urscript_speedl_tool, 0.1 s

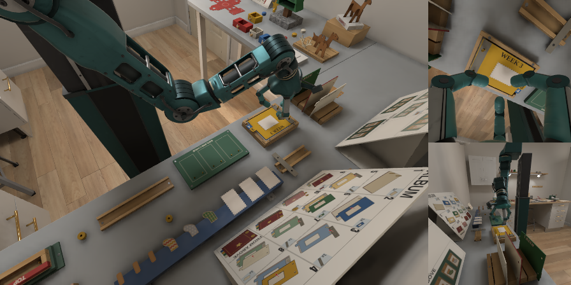R 206 517 494, 0 100 -1, -82 -1 -57, 42, tips 0 -29 137, 25 15 136, -25 15 137. Base. Camera 607, -1 82 57, 100 1 0

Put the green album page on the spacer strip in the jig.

speedl(in_tool([0.000, 0.000, 0.000, 0.00, 0.00, 0.00]), a=5)
rq_move(178)
set_thumb([0.000, -0.016, 0.020])
set_index([0.024, 0.010, 0.031])
set_middle([-0.019, 0.009, 0.023])
set_base([0.000, 0.000, 0.00])
